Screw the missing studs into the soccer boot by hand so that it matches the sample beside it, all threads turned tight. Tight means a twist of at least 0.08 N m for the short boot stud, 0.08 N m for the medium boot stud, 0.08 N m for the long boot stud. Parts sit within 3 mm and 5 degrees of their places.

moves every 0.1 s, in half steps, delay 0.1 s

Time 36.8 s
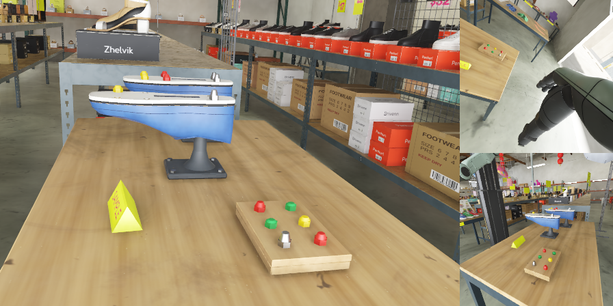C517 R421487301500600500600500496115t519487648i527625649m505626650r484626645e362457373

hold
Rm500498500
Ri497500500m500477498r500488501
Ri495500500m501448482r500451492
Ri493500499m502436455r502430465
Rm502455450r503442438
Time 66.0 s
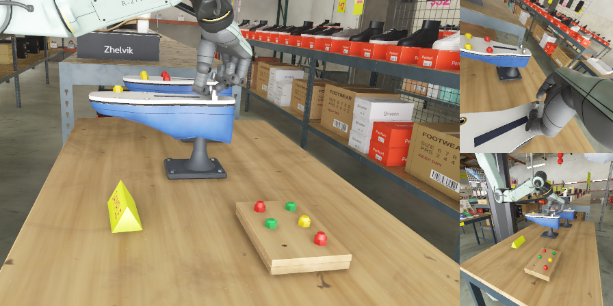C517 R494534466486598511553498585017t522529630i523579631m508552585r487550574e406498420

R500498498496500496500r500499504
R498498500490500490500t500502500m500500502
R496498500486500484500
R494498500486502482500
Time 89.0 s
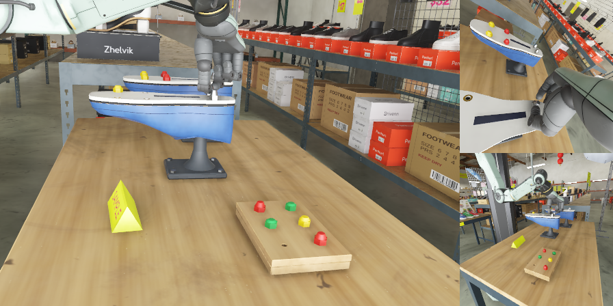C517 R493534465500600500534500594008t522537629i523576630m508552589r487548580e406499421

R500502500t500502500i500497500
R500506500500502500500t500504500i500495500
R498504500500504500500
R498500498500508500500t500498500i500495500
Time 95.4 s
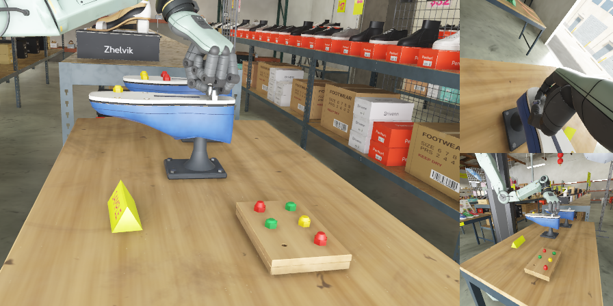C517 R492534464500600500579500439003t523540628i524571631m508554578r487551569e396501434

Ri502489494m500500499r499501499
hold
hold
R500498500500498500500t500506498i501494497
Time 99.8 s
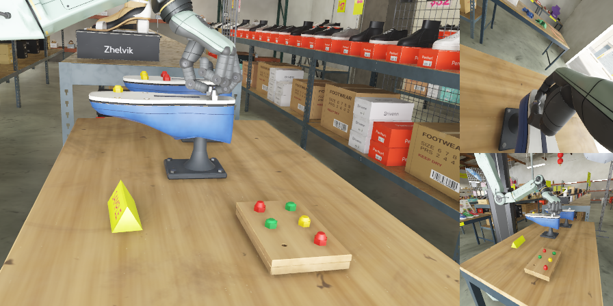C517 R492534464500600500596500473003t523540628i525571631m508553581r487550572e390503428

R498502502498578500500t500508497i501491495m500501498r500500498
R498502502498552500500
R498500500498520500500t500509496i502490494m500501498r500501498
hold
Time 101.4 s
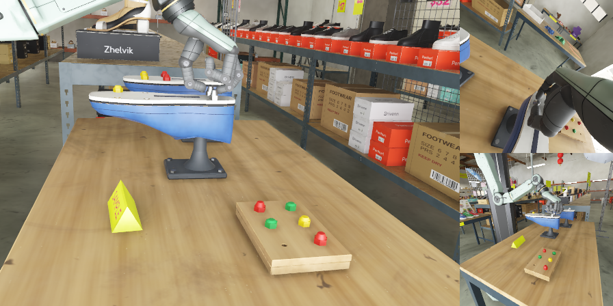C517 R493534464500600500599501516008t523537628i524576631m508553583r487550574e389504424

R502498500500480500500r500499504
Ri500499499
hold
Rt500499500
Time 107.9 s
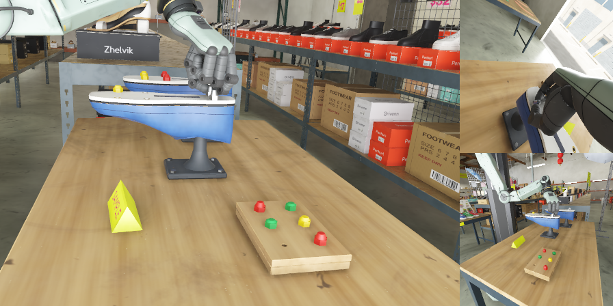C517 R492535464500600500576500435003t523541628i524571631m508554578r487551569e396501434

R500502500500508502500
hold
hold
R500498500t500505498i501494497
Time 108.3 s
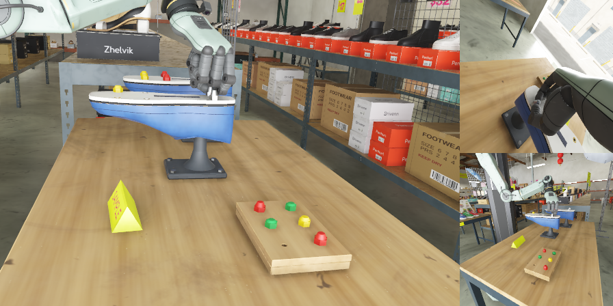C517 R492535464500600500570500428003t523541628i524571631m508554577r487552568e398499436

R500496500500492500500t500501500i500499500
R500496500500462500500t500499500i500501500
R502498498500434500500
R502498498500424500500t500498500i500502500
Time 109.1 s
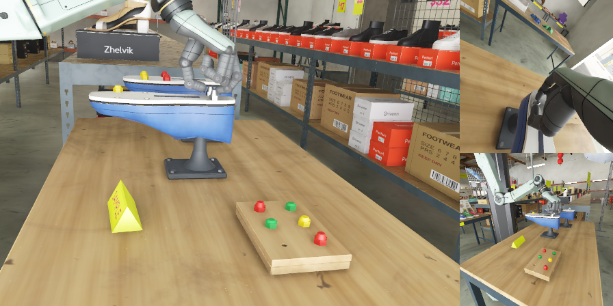C517 R492534464499600500600501496007t523538628i524574631m508554578r487551569e389504426

R502500500502434500500m500500507r500498508
R502500500502434500500m500500506r500499506
R502500500502434500500t499500500m500499505
R502500502502434500500r500500502
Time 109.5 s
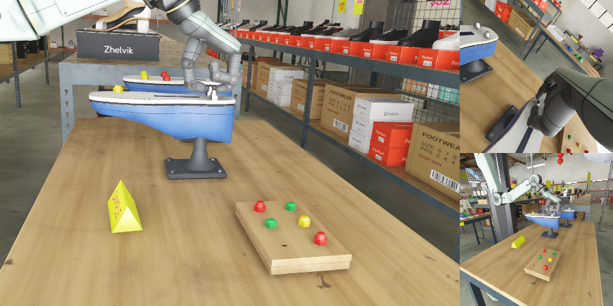C517 R493534465500600499589501546008t523537628i524576630m508553587r487548578e390504422

R502498502502432500500
R502500502502430500500m500500501
R502500502500426500500
R500498502500438502500
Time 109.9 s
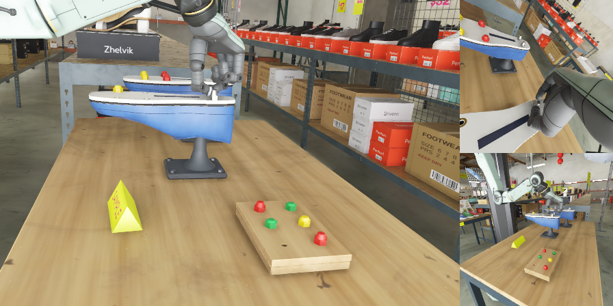C517 R493534465500600500553500585008t522537628i524576630m508552589r487548579e398501421

R500498500502470502500
R500500500
hold
hold
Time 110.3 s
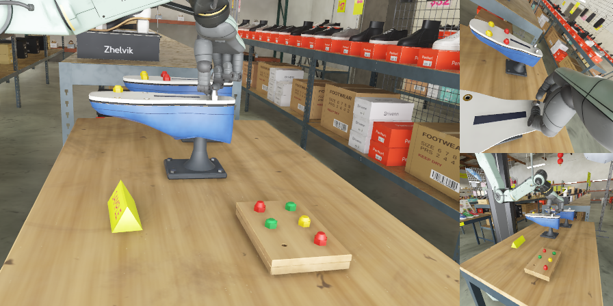C517 R493534465500600500534500594008t522537628i524576630m508552589r487548579e406499421

R500502500t500502500i500497500
R500506500498502500500t500504500i500495500
Ri500495500
R498500500500508500500i500495500
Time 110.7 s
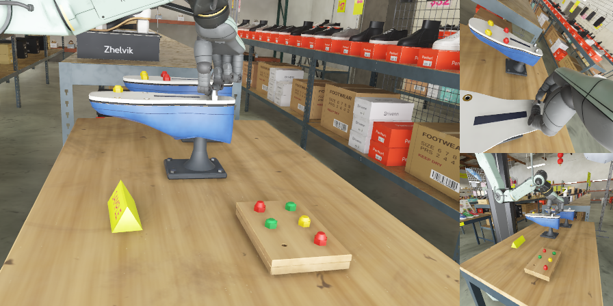C517 R493535465500600500535501594004t522539628i524572631m508552589r487548579e405499421

R498500498500536500500t500498500i500499499
R498500498500562500500t501501499i501497498m500500498r500500498
R498500498500570498500m500500497r500500497
R498500496500570498500t501504498i501495498m500500496r500500496
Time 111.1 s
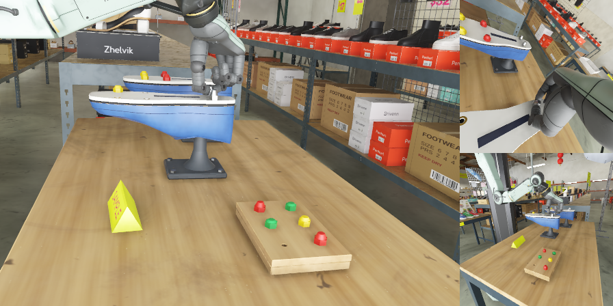C517 R493535465499600500563501577004t522539628i524572630m508552588r487548578e399501421

R498500498500568500500t501505498i501494498m500500496r500500497
R498500498500566500500m500500496r500501497
R496500498498566498500t501505499i501493497m500500496r500501497
R496500498498566498500t501506498i501492496m500500497r500501497
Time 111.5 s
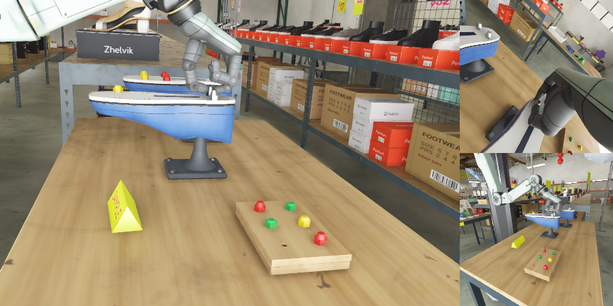C517 R493535464499600500593500536003t522540628i524571631m508552583r487549574e390504422

R496502498500566500500i501491496m500501497r500501497
R496502498500566500500t500507497
R496502500498568500500i502490495m500501498r500501498
R496502500498572500500
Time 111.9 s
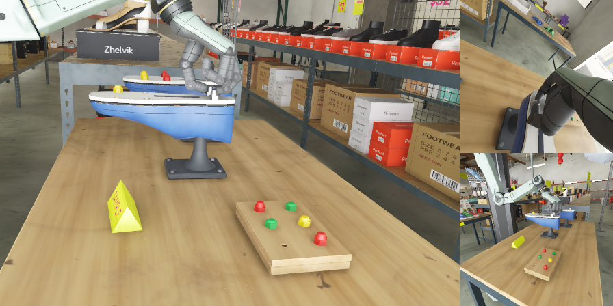C517 R492534464500600501599500486003t523540628i524571631m508553580r487550571e389504425

R496502500498576500500t500508497i502489494m500500498r500501498
R496502500498578502500
R496502500500564502500
R498500500500532500500m500500498r500500499
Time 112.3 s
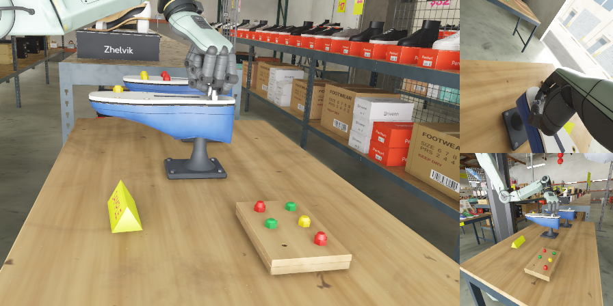C517 R492535464500600500575500434003t523540628i524571631m508554578r487551569e396500434

hold
hold
R498498498t500507497i502491495
R500496498500490500500t500503499i501496498
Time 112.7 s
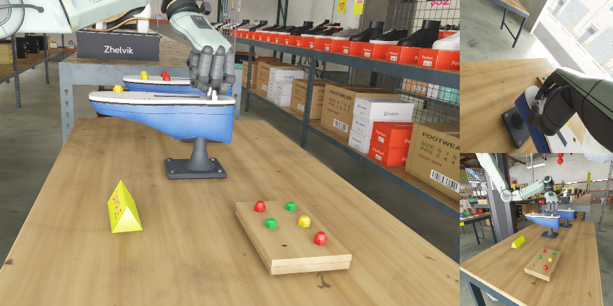C517 R492534464500600500570500428003t524540628i524571631m508554576r487551568e398499436

R500496498500462500500t500499500i500501500
R502496498500434500500
R502498500500424500500t500498500
R502500500500424500500t500498500i500502500m500500501r500500501
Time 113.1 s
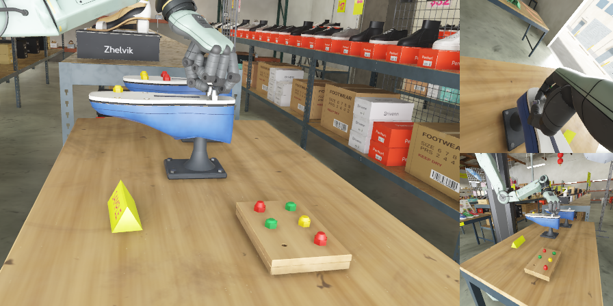C517 R492534464499600499590500456004t524540628i524572631m508554576r487551568e394501432

R502500500502428500500t499497500i499504499m500499506r500498505
R502498502502430500500t499499500
R502498500502432498500
R502500500502436498500m500500505r500499504
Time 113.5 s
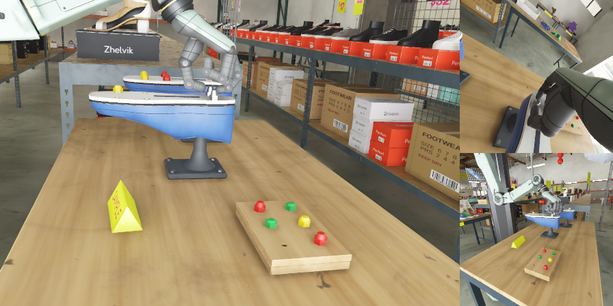C517 R492534464499600499600501509007t523538628i524576630m508553581r487549572e389504425

R502498500502454500500m500500506r500499505
R502498500502480500500m500500506r500500505
Rr500500504
hold
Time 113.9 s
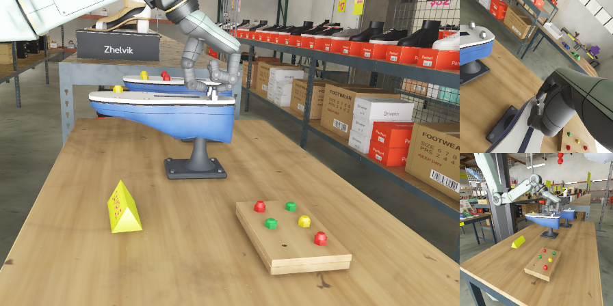C517 R493534464500600500593500536007t523538628i523576630m508552588r487549578e389504422

Rt500499500m499500501
R500502500t499503500i500496500
R500506500i501495500
R500506500500502500500m500500501
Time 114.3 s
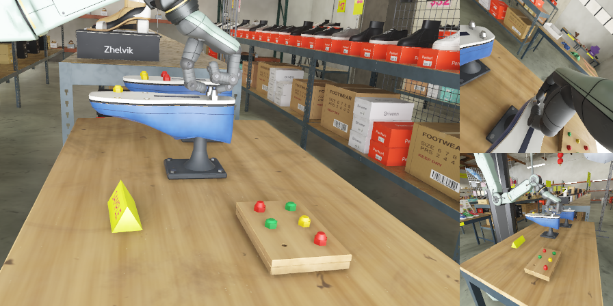C517 R493534464500600500593500536005t522539628i524574631m508552589r487548579e389504422

R500502500500504500500t500502501i500495500
R500500500500520500500t501498501i499500500
R498500500500546500500t501502499i501497498m500500499r500500499
R496500498500562500500t501506496i501493496m500500496r500500496
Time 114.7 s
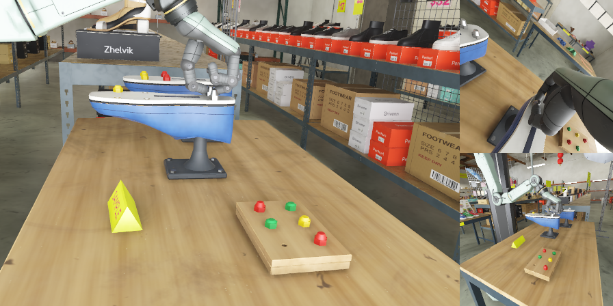C517 R493535464500600500597500524003t522540629i524572631m508552590r487548579e389504423

R498500498500566500500t501509495i502491495
R498500500498568500500m500500496r500500496
R496500500498570500500t501509496i502489495m500500496r500500497
R496500502500572500500m500500496r500500497
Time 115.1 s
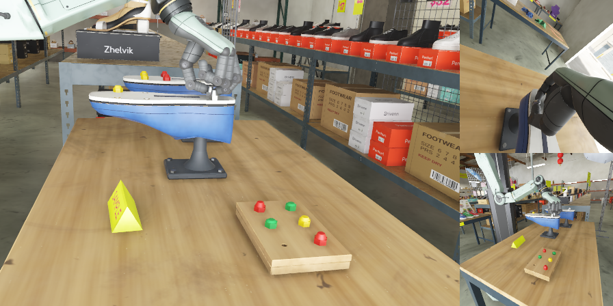C517 R492535464500600500596500473002t523541628i524572630m508552585r487548575e390503427

R498500502500576500500m500500496r500501497
R498500502498566500500m500500496r500501497
R498500500498536502500
R500500500500510502500t500509496m500500497r500501497
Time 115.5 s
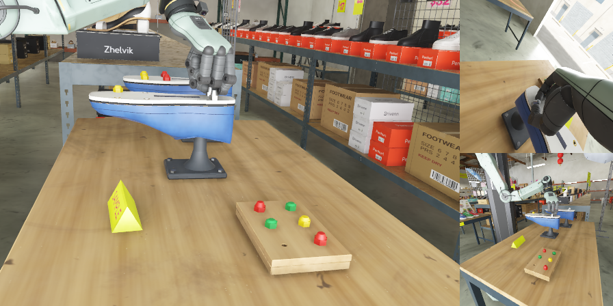C517 R492535464501600500571499430002t523541628i524571631m508552579r487549571e397500435

hold
Rm500501498r500501498
Rt499505498i501494497
R500496500500498500500t500501500i500499500m500500501r500500501
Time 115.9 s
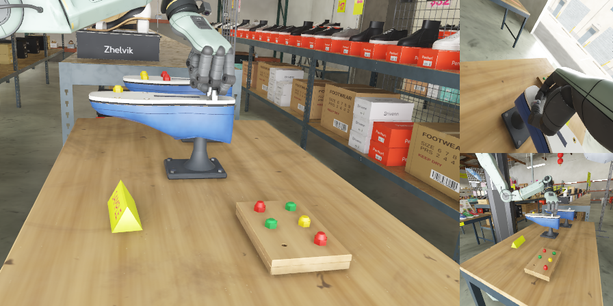C517 R492535464500600500570500429002t523541628i524571631m508553577r487551568e398499436

R500494500500484500500t500499500i500501500
R502496500500454500500r500499501
R502500498500430500500t500498500i500502500
R500500498500424500500t500498500
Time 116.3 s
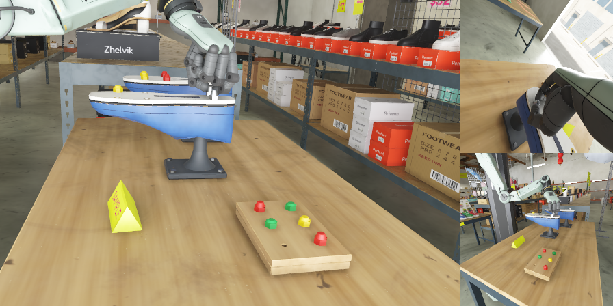C517 R492534464500600500585500447003t523540628i524572631m508553578r487550569e396501434

R500500498502426500500t500497500i500504500m500499504r500499504
R502500500502430500500t500498500m500500507r500499507
R502500500502432498500m500500507r500499507
R502500500502434498500t499500501m500500506r500500505
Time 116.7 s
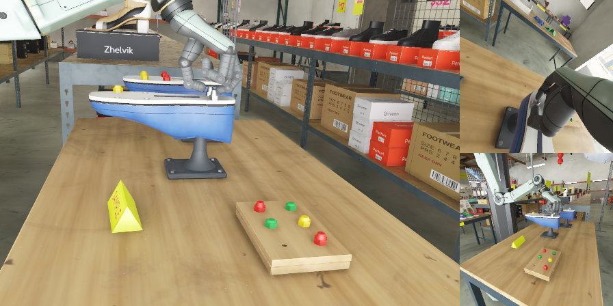C517 R492534464499600499600501500007t523537628i524576631m508552583r487549575e389504426

R502500500502434500500m500500504r500500503
R502500502502434500500m500500503r500500502
R502500502502436500500
R502500500500434500500r500500501
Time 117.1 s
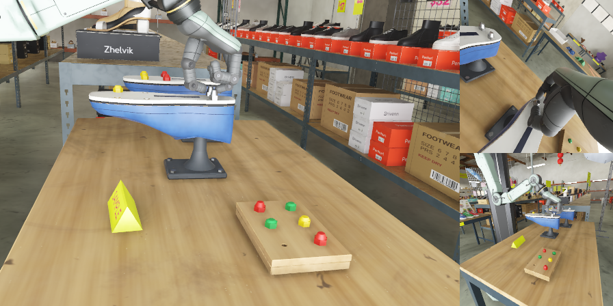C517 R493534465500600500587500549008t522537629i524576631m508552589r487548579e390504422

R502500502500432500500
R500500502502428502500
R502498502502426502500m500501501
R502498500500448500500
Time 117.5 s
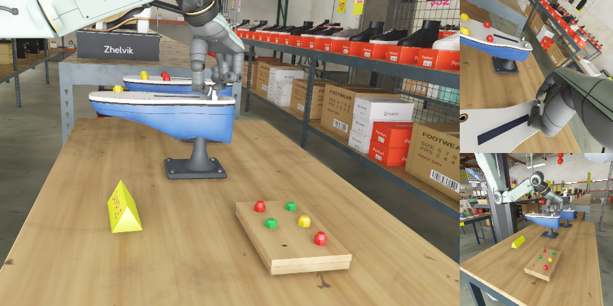C517 R493534465500600500549500587008t522537629i524576631m508552589r487548579e399501421

R500500500500478502500
hold
hold
R498504500500502500500i499499500
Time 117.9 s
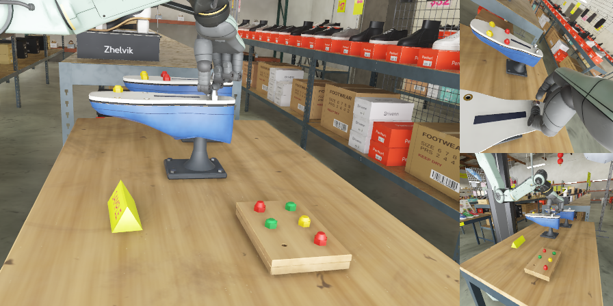C517 R493534465500600500534500594008t522537629i524576631m508553590r487548579e406499421

R500506498500504500500t500503500i500495500
R500504500t500504500i500494500
R500502500500508500500i501494500
R498500498500534500500t500498500
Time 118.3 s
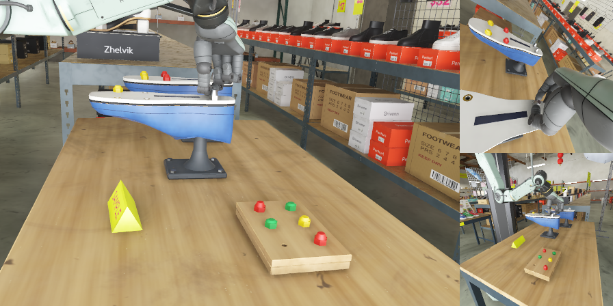C517 R493535465500600500536500593003t522540629i524572631m508553590r487548579e405499421

R498500498500562500500t501502498i501496497m500500499r500500499
R498502498500572500500t501506496i501493495m500499496r500500497
R498500496500572500500t502510496i502490494r500500496
R498500498498568498500t501508497m500500496
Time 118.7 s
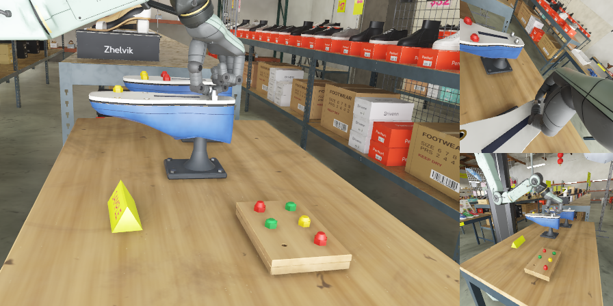C517 R493535465499600500573500568003t522540628i524571631m508552587r487548577e396502421

R496500498498566498500t501509497i502489495m500500496r500500497
R496500498500566498500m500500496r500500497
R496500498500564500500i502488494m500500496r500500497
R496500498500564500500t500508496m500500496r500501497
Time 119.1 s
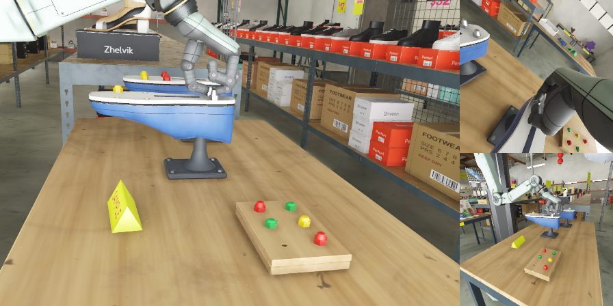C517 R493535464500600500597500524002t523541628i524571632m508552582r487549573e389504422

R498500500498566500500
R496500500498568500500m500500497r500501497
R496500500500570500500
R496500500500574500500m500501498r500501497
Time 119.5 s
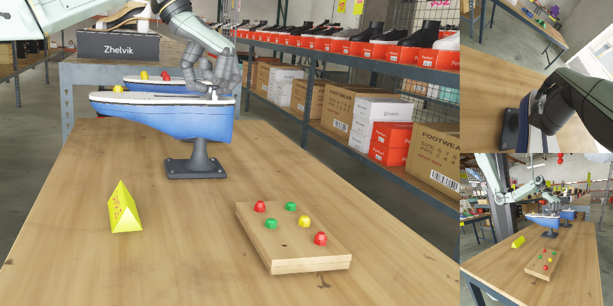C517 R492535464500600500596500473002t523541628i524571632m508552578r487550570e390503427

R496500500498578500500
R496500500498566500500
R498500500500534500500m500501499r500501499
hold
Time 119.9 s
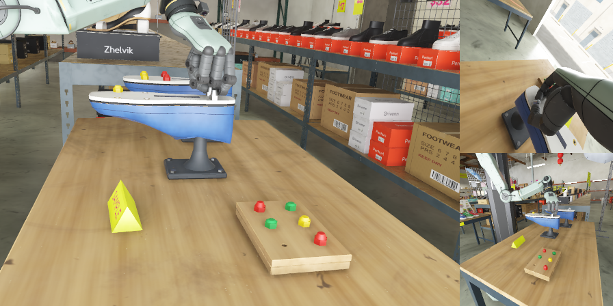C517 R492535464501600500571500429002t523541628i524571632m508553577r487551568e397500436

R500500500500500502500
hold
hold
R500498500t499505498i501493496
R500494500500492500500t500501500i500499500
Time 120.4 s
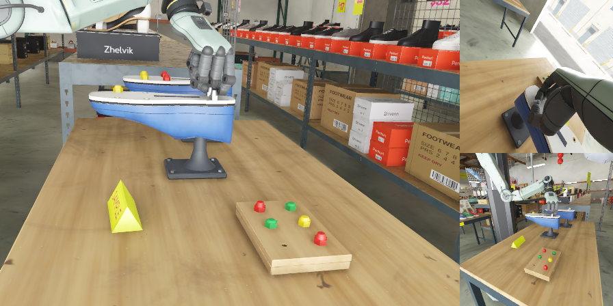C517 R492535464500600500570500428003t523541628i524571632m508554576r487551567e399499436

R500494500500464500500t500499500i500501500
R500496498500434500500
R500500498502424498500t500498500i500502500
R502500498502426498500t500498500
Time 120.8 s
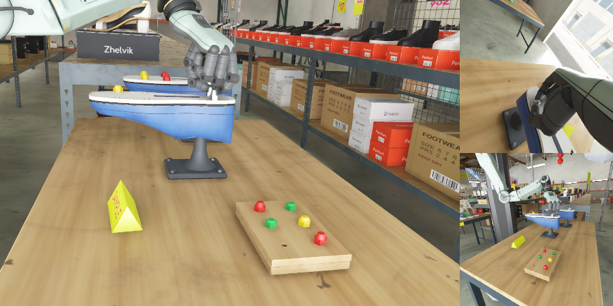C517 R492534464499600499586501449004t523540628i524572632m508554576r487551567e394501432

R504500500500430500500t500497500i500503500
R504500502500432500500t500498500i500503500
R502500502502434498500t500499500m500500501r500500501
R500500500502434500500i500502499m500499506r500498506
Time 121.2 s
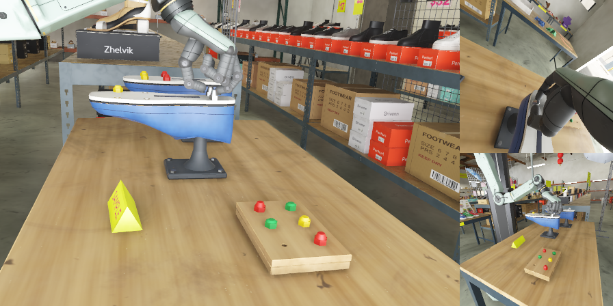C517 R492534464499600499600501502008t523537628i524575632m508554576r487551567e389504425

R500500500502434500500t499500501i499500499m500498509r500497508
R504500500502436500500m500498509r500497508
R504500502502436500500m500500507r500499506
R502500502502432500500r500500504
